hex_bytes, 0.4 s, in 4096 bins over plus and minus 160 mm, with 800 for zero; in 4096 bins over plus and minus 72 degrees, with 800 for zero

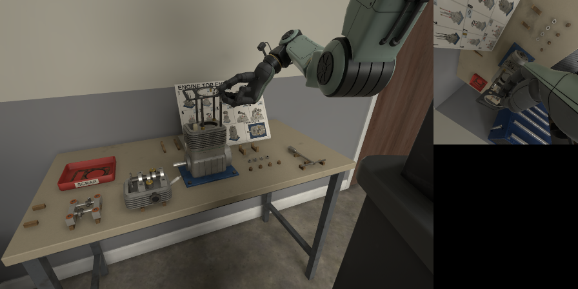R 17 163 711, -95 4 -32, 1 100 9, 0, tips 18 48 148, 31 62 149, 8 64 150, -14 52 67. Base. Camera 1218, -1 45 90, 100 1 0

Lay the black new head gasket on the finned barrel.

8098548048197D285AFFF8108047FE8008008007FE7F37EF800800800800800800
